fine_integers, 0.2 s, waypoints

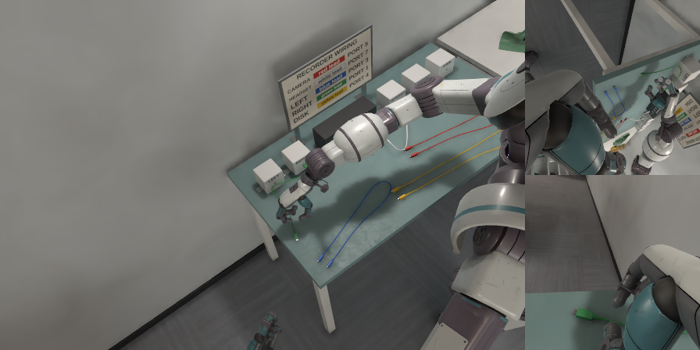R 669 23 41, -13 29 -95, 85 53 4, 11, tips 24 36 134, 26 80 135, 8 55 93. L 538 433 215, -4 -91 41, -3 41 91, 11, tips 21 -36 153, 23 -80 155, 9 -54 93. Base. Camera 108 778 1560, 40 -47 -79, -88 -44 -19
66927,2307,4095,-13827,-25135,-2803,1097,2388,3600,13372,2638,8004,13539,832,5470,9289,53790,43270,21533,11471,-464,23,1108,2095,-3558,15345,2328,-8000,15507,882,-5413,9269,0,0,0

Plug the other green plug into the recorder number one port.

66949,4855,1032,-13690,-25230,-2685,1114,2430,3517,13332,2636,8018,13546,832,5471,9300,53734,43273,21551,11397,-447,72,1000,2133,-3611,15339,2324,-7996,15504,880,-5405,9244,23,42,-1
